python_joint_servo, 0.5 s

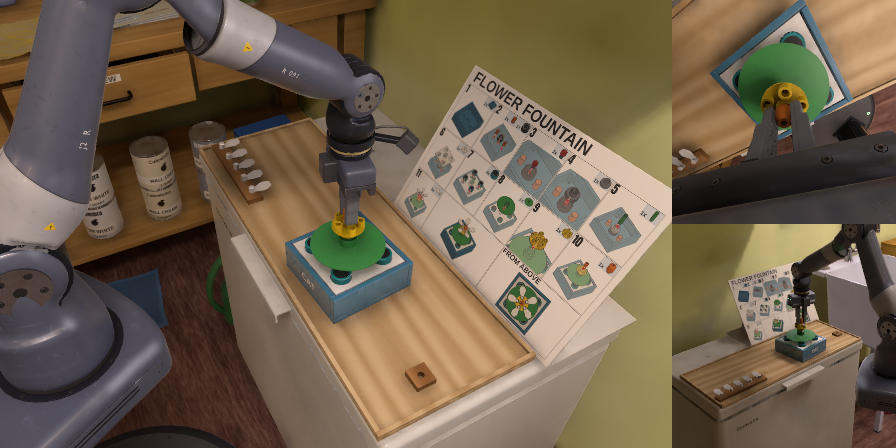R joints 27 37 87 0 57 15, 469 -206 157, 0 0 -100, -67 -74 0, 17. Torso joints 508. Base. Camera -121 -560 746, 63 40 -67, 54 -84 0
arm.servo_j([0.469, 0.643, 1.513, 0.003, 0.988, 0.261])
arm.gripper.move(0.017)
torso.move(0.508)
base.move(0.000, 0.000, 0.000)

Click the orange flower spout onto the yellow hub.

arm.servo_j([0.469, 0.643, 1.510, 0.002, 0.992, 0.261])
arm.gripper.move(0.032)
